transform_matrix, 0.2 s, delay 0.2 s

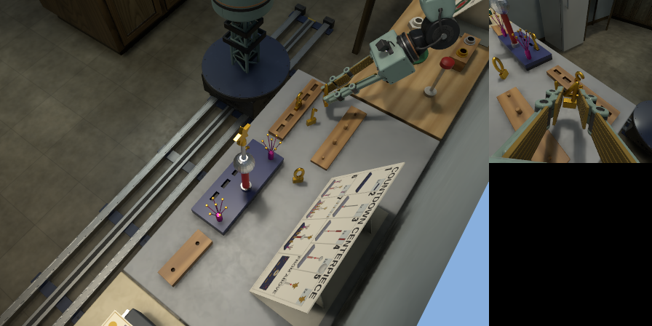R 686 -411 105, -55 -57 -61, -68 73 -8, 31. Base. Camera 980 -1179 1077, -32 36 -87, 79 61 -4
matrix: -0.493 -0.676 -0.547 0.686 -0.375 0.733 -0.568 -0.411 0.785 -0.075 -0.615 0.105; gripper: 0.031
base: 0.000 0.000 0.000

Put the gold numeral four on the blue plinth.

matrix: -0.765 -0.295 -0.572 0.637 -0.140 0.944 -0.299 -0.436 0.628 -0.148 -0.764 0.159; gripper: 0.029
